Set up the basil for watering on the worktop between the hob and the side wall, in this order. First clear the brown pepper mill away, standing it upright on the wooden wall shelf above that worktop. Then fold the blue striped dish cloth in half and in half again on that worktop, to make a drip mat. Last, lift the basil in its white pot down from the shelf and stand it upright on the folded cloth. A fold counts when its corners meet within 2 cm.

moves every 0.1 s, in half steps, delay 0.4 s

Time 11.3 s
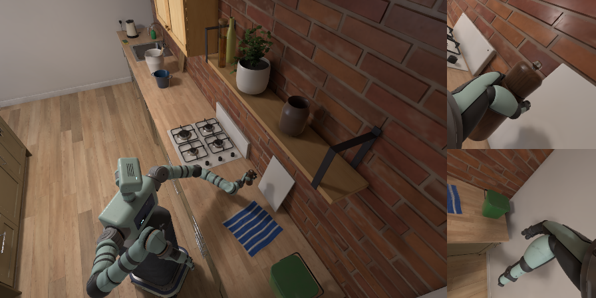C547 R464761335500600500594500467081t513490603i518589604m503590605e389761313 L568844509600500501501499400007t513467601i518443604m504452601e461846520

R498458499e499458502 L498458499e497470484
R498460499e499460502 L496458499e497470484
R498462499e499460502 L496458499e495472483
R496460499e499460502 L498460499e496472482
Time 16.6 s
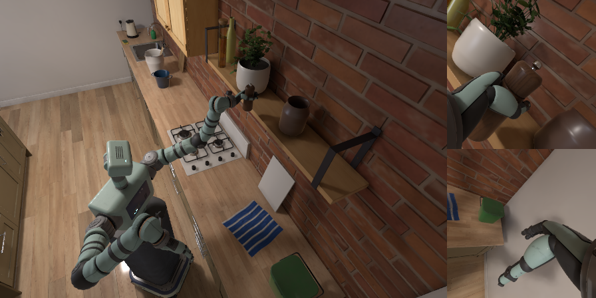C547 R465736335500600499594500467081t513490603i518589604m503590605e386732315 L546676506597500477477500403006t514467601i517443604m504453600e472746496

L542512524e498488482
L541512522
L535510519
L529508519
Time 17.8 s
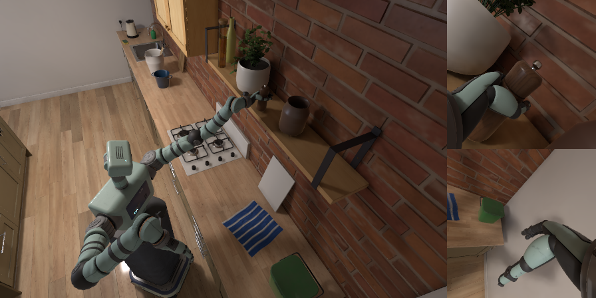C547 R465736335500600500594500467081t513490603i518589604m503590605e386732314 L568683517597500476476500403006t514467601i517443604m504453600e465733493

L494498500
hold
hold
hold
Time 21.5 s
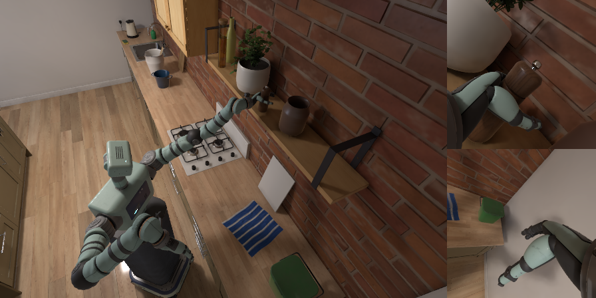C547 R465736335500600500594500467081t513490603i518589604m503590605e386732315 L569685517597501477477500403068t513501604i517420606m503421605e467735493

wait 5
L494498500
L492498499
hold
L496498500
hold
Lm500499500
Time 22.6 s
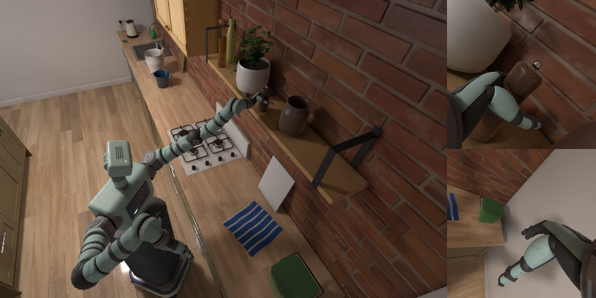C547 R465736335500600500594500467081t513490603i518589604m503590605e386732315 L568685517597501477477500403068t513501604i517420606m503421605e467736493

L487496501t500506500i500494500m500493500
L475496504t500507499m500492500
L465498508i500494499e524548505
L457498512t500503500e522546504
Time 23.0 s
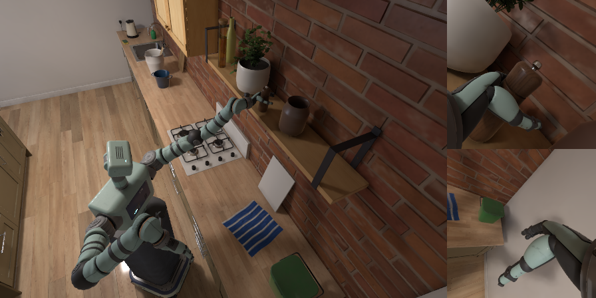C547 R465736335500600500594500467081t513490603i518589604m503590605e386732315 L568685517597501477477500403068t513501604i517420606m503421605e467737494

L453496512
L449494511
L446494512
L446494512
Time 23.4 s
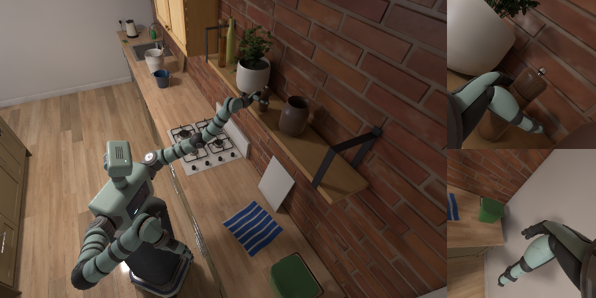C547 R465736335500600500594500467081t513490603i518589604m503590605e386732315 L563685518597500477477500403080t513508604i517414605m503413605e471743495

L445494512
L442494513
L451494512
L462494510
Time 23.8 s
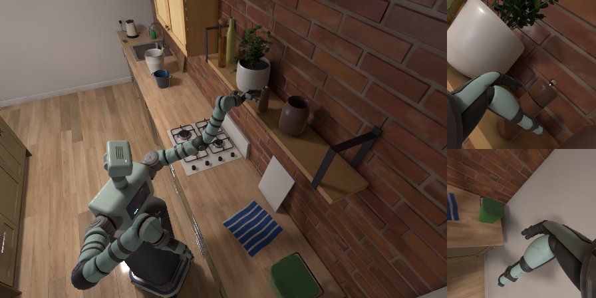C547 R465736335500600500594500467081t513490603i518589604m503590605e386732315 L552685521597500477477500403080t513509604i517414605m503413605e474751497

L477496504
hold
hold
L496496499
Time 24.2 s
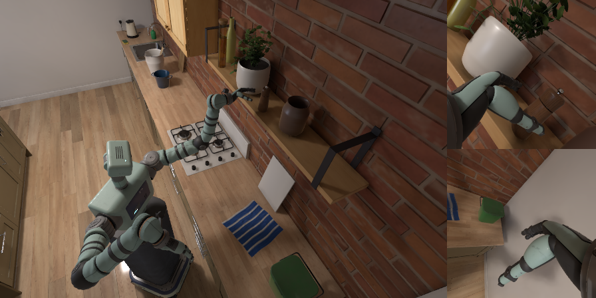C547 R465736335500600500594500467081t513490603i518589604m503590605e386732315 L541684524597500477477500403080t513509604i517414605m503413605e474756503

hold
R496498500500498500500 L496496499501500498500i500499500
R497504508500494500500 L497498497504500495500
R501510513500488500500t500502500i500499500m500499500 L496500492508498490500t500499500m500501500
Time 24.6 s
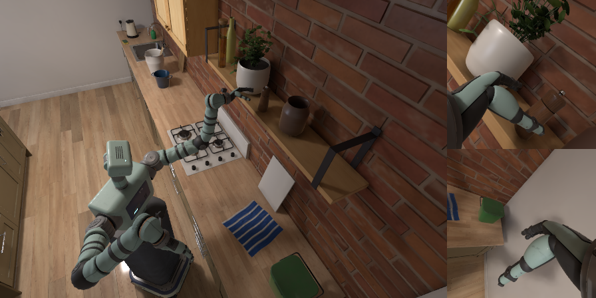C547 R465736335500600500594500467081t513490603i518589604m503590605e386732315 L540684524597501477477500403080t513509604i517414605m503413605e474756503

R504516518500480500500t500506501i500496501m500498500 L497502486514498484500
R507524526501474498500t501500500i500498501m500499500 L501504481518498479500t500498500i500501500
R510530531500468500500t500499500m500498500 L502504477520498475500m500501500
R509532533500464500500t500499500m500498500 L501506473523496472500i500502500m500502500
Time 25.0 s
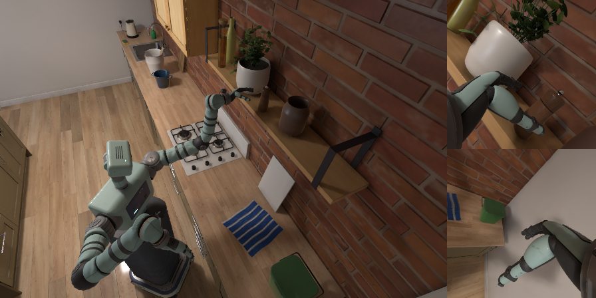C547 R465738337500600499596500471081t513490603i518589604m503589605e387733314 L540684523597497477477504403080t513509604i517413605m503413605e475758503

R508534535500462500500 L500510470524498470500
R508534537502462501500t500502501i500499500m500498500 L501512468524500470500t500498500i500502500m500502500
R510534538503464499500i500498500 L501514468523500472500m500502500
R510534536501464498500t500502500i500498500m500498500 L501518468525502473500t500497501m500501500
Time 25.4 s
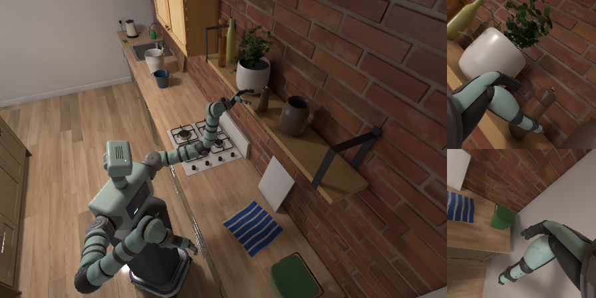C547 R468745343500600499600500494081t513491604i518587605m503587605e389738312 L541685518596484478482523404079t513507604i517415605m503414605e477770502

R508534535500464500500t500506501i500498500 L502522465527504474500i500502500m500502500
R510534538500464500500t500501500i500501500 L502524465527506474500t499498500m500501500
R510534538500462500500t500503501i500497501m500499500 L502528465528506476500t500493501i500504501m500502501e487546523
R510534536502462501500t500508501i500493501m500497500 L502530465529508479500t500498500i500503500m500504500e480540542
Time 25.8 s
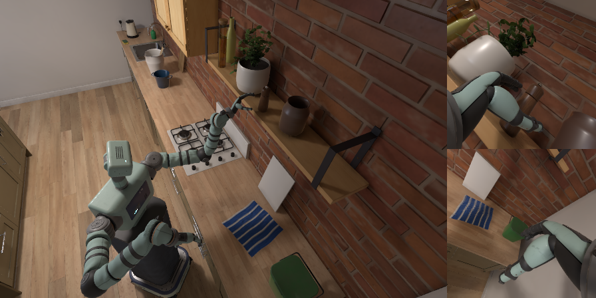C547 R471752350501600500598500519080t513493604i518585605m503586605e392742311 L542688512592470474488541410076t513505604i517417605m503416605e478780501

R510534536502464501500t500501500i500497500 L500532464533508480500t500495501i500505501m500503500e476530553
R510534538500464500500t500505500i500498500 L500534466534508483500t500502500i500499500m500500499e473522556
R510534538501464498500t500495499i500503499 L500534466535510487500t500499500i501500500m500501500e474510554
R508536535500464500500t500499500i500501500m500499500 L501536468535510492500t500492500i500505500m500503500e475502550
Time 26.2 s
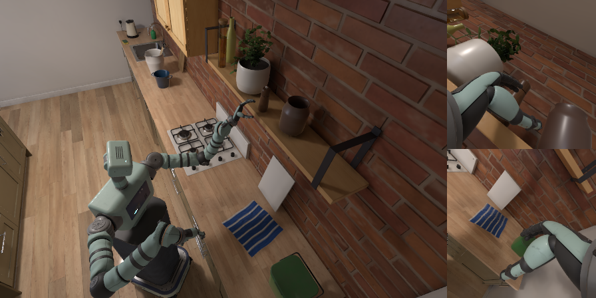C547 R474761359500600500587500550073t513497605i518582606m503584605e399750311 L543695502583460461494563423068t513500605i517420606m503418605e474794506

R508534535500464500500t500507500i500495500m500496500 L501536468536508494500t500500499i500501499e476496547
R510534536500462500500t500502500i500497500 L501536468537508497500t500499499i500502499m500504500e478490543
R511536534500462500500t500504500i500497500m500498500 L501536468537510499500t500496500i500503500m500504500
R511534534501464498500t500496499i500501499 L500536470536510500500t500501500i500501500m500501500
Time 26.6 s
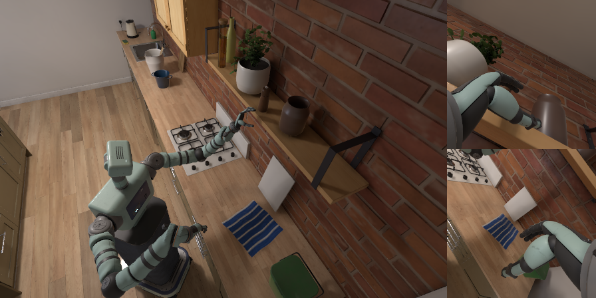C547 R476768367500600500572500569070t513499605i518581606m503582605e405755312 L543703495577463448497579439066t513500605i518421606m503420605e470797515

R508534535501464498500t500499500i500499500m500499500 L498538470537510503500t500499500i500501500m500501500e483486528
R508534535500464500500t500508500i500494500m500496500 L498540470537510505500i500501500e488484521
R508534535500464500500t500501500i500499500m500498500 L501542468536510507500t500494500i500504500m500502500e490486516
R508534535500464500500t500504500i500496500m500498500 L497540467533512508500t500498500i500502500e494486511
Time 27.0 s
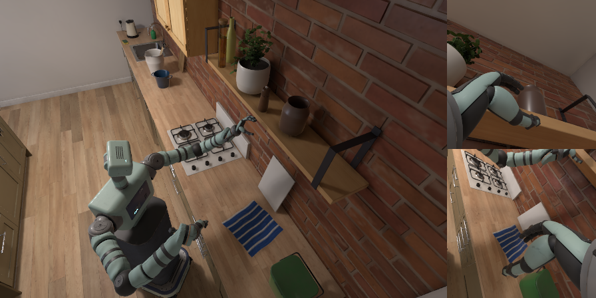C547 R479777375500600500549500587063t513502605i518577606m504579605e413762316 L544712488572477434496593463058t513495605i518425605m503425605e465796525

R509536533500464500500t500497499i500501500 L498546465534512511500t500495500i500504500m500503500e497486508
R509534533500464500500t500499500i500498500m500499500 L500548466534512512500t500501500i500501500m500501500e500484504
R508534535500464500500t500507500i500494500m500496500 L500548466533512514500t500498500i500502500m500501500e503488499
R510534536501464498500t500502500i500499500m500497500 L498550465532512516500t500501500i501500500
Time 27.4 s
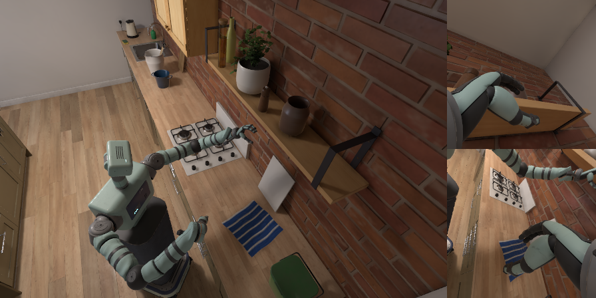C547 R483786384500600500520500598058t513504605i518575605m504576605e423769325 L545724480566502425490599493053t513493605i517428605m503426605e461792531

R511534534501464498500t500506500i500497500 L498554465532512518500t500499500i500502500m500501500
R508534535500464500500t500497500i500501500 L499556463531512520500t500501500i500499500
R508532535500464500500t500501500i500499500m500499500 L500558464528510521500t500498500i500501500
R507532532501464498500t500498500i500501500 L500560464528510521500t499500500i500499500m500501500
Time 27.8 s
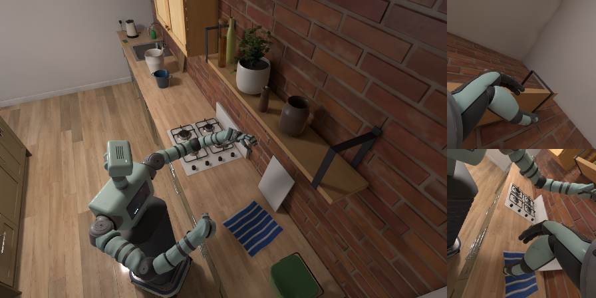C547 R485793391500600500495500600054t513506605i518571605m504574605e429773332 L545735473559525423481597517051t513492605i517430605m503427605e461790532

R506528530499468497500t500502500i500498500 L499564461530508524500m500501500
R506524525498474499500t500498500i500500499 L499564461530506524500
R503516516500482500500t500501500i500499500m500499500 L499564463528506523500m500501500
R498510510501488498500t500509499i500494500m500496500 L499568461528504523500
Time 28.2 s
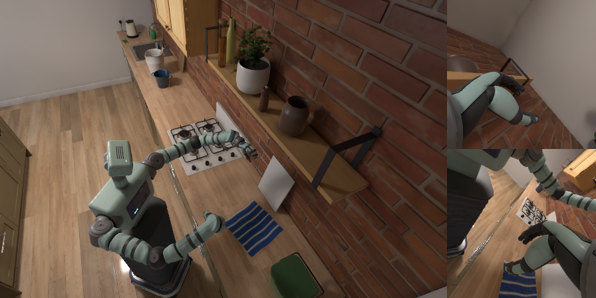C547 R488801399499600501467499594052t513507605i518571605m504573605e435776344 L546750466547550427469587540050t513492605i518430605m503428605e462785532

Rt501517498i500489499m500493499 L500570460530502524500e520480475
R496498499500498500500t500499500i500501500m500499500 L499568461530502524500
L499568463530500522500
L499572461531498520500
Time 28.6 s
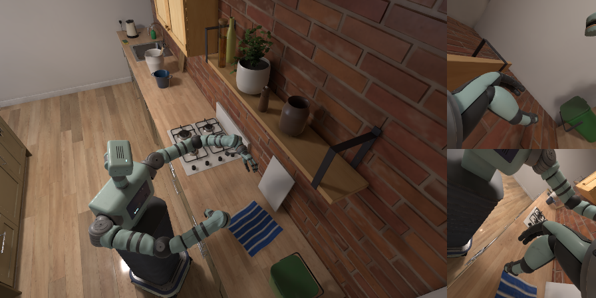C547 R490807404499600501451499587051t513507605i518570605m504572605e439777356 L547766458533572439458569558050t512492605i518429605m503429605e464781529

L499572461531496520500
L500572464532494518500
Ri500501500 L500572466535494515500
L498570465534494512500
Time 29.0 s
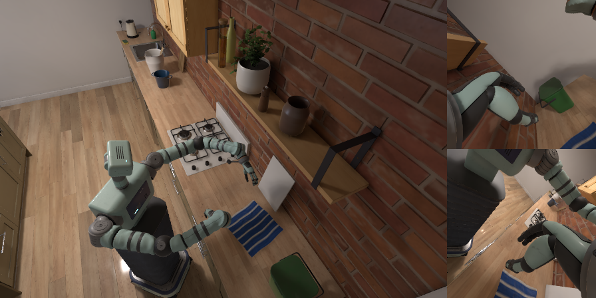C547 R490807405499600501449499586046t513511605i518568605m504570605e439777358 L547783450518588457448546572050t512492605i518429605m503429605e468778523

L497560467530494511500
L497550473525494507500
L498536482519496505500
L495522490514498503500
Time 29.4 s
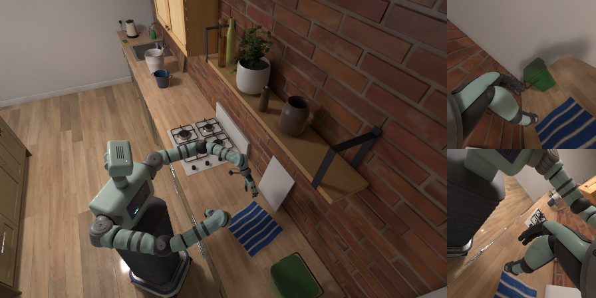C547 R490807405499600501449499586050t513508605i518570605m504570605e439777358 L547801444507598481440519578050t512492605i518429605m503429605e473777514

L496506494
hold
hold
hold
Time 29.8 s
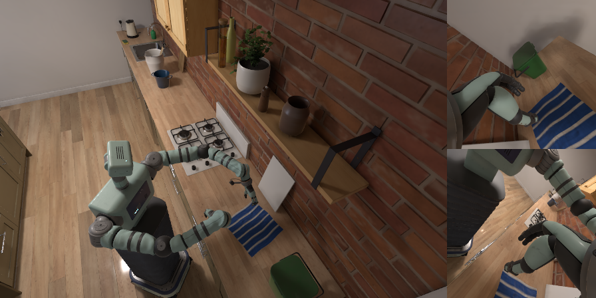C547 R490807404499600501449499586050t513508605i518571605m504570605e439777358 L548812439501600498437502577050t512492605i518429605m503429605e476777505

hold
hold
R495496496 L497498497
R493494495 L497498497
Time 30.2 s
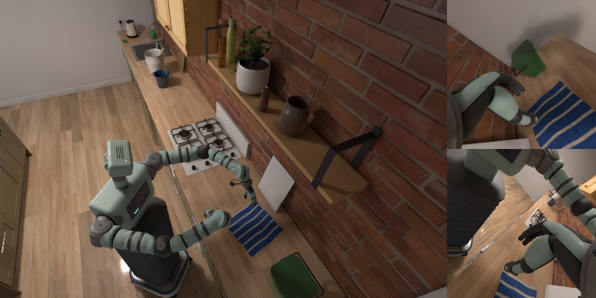C547 R490807405499600501449499586050t513508605i518571605m504570605e439777358 L548812439501600499437501577050t512492605i518429605m503429605e477777504

hold
hold
hold
L496498499
R496504499 L496504499
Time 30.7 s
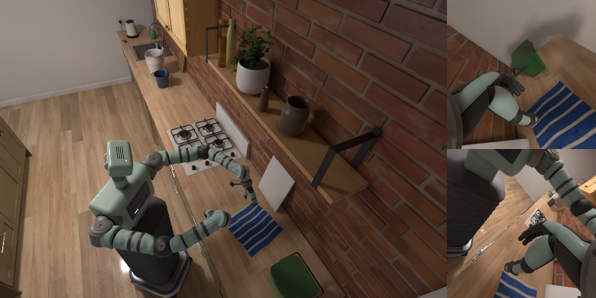C547 R490807404499600501449499586050t513508605i518571605m504570605e439777357 L548813439501600499437501577050t512492605i518429605m503429605e477777503

R496514499e502526507 L496512499e503522492
R494522498e502538507 L497520497e503536492
R494532498e503542503 L497532497e503546492
R496534499e503540503 L496534499e504548495
R496546499e504550501 L496544500e504556495
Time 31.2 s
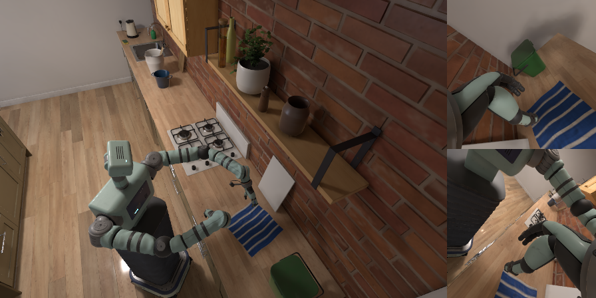C547 R490808404499600501449499586050t513508605i518571605m504570605e439779357 L548814439501600499437501577050t512492605i518429605m503429605e477779503

R496546499e504550501 L496546499e504554495
R496538499e504544501 L496538499500500500500e504548495
R496532499e504538500 L496530499e504542495
R494536498e505540498 L496534499e506544496
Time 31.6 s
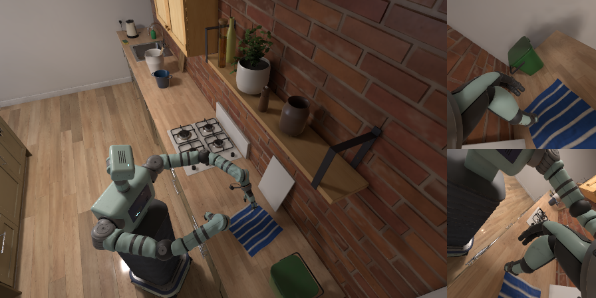C547 R490816404499600501449499586050t513508605i518571605m504570605e439787357 L548823438501600500437501577050t512492605i518429605m503429605e477787503

R494534498e505540498 L496534499e506544496
R497532497e506538500 L496532499e506540496
R499532497e506538500 L496532499e505540498
R496534499e507540498 L498532499e507542498
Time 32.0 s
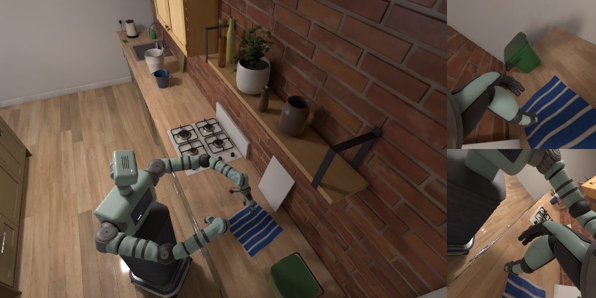C547 R490827404499600501449499586050t513508605i518571605m504570605e440800356 L548833438501600499437501577050t512492605i518429605m503429605e478800504

R496534499e506540496 L498532499e508544496
R496532499e508540496 L496532499e507542498
R496534499e508542496 L496534499e507542498
R496536499e508542495 L496534499499500502500e507542498
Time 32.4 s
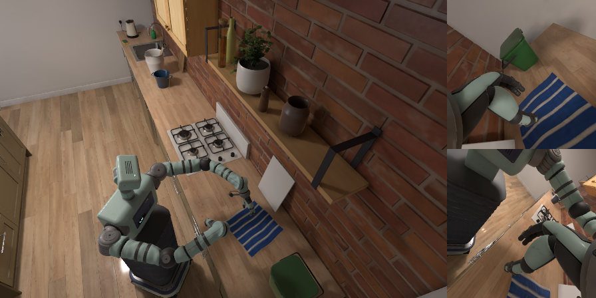C547 R490834404499600501449499586050t513508605i518571605m504570605e441806355 L548841438501600499437501577050t512492605i518429605m503429605e479807504

R496534499e509540493 L496534499e509542499
R496538499e509544493 L496538499e509546499
R496536499e509544493 L496536499e509546499
R496536499e509544493 L496536499e509546499
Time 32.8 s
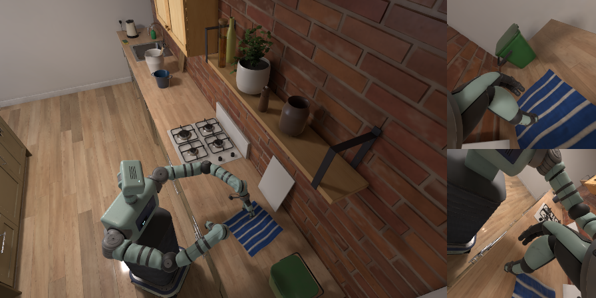C547 R490844404499600501449499586050t513508605i518571605m504570605e443818353 L548850438500600499437501577050t512492605i518429605m503429605e480819505

R496536499e509544493 L496536499e509544499
R496534499e511542493 L496532499e508540501
R496534499e512542491 L498532499e510542502
R496538499e512546490 L496538499e510548502
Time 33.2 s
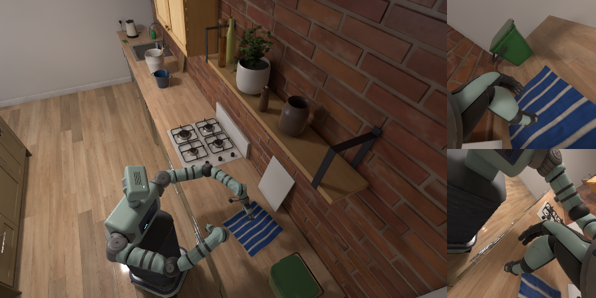C547 R490851404499600501449499586050t513508605i518571605m504570605e444826351 L548858438500600499437501577050t512492605i518429605m503429605e481826506

R496540499e512548490 L496540499e510548502
R496534499e512544490 L496534499e510544502
R496534499e512542490 L496532499e512544502
R496536499e512544490 L496534501e512546502
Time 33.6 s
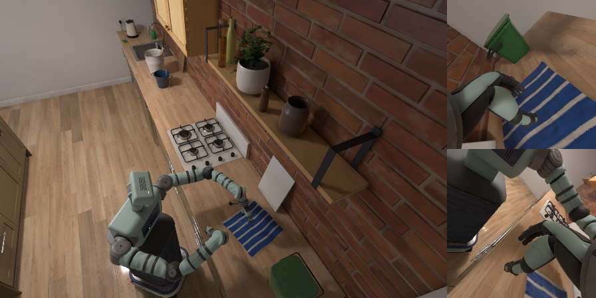C547 R490860404499600501449499586050t513508605i518571605m504570605e446835348 L548866438500600499437501577050t512492605i518429605m503429605e483835508

R496534499e512542490 L496534499e512546502
R496530499e515538488 L496528499e512542502
R494522498e515534488 L496520499501500498500e512538502
R494512500e511522493 L496510499e511528500
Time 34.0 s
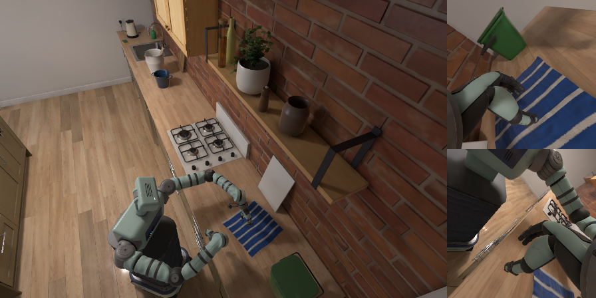C547 R490869404499600501449499586050t513508605i518571605m504570605e448845345 L548875438500600499437501577050t512492605i518429605m503429605e485845509

Re505508498 L496500501
hold
hold
hold
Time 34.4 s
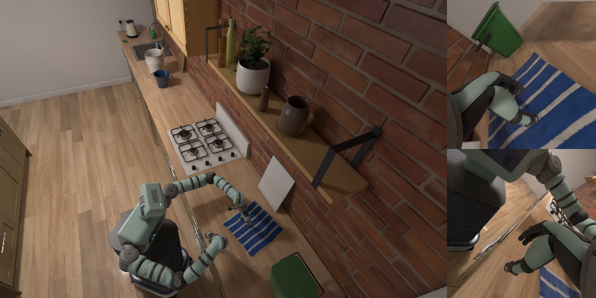C547 R490875404499600501449499586050t513508605i518571605m504570605e452855341 L548882438501600499437501577050t512492605i518429605m503429605e487855511

hold
hold
L498510499
L496520499
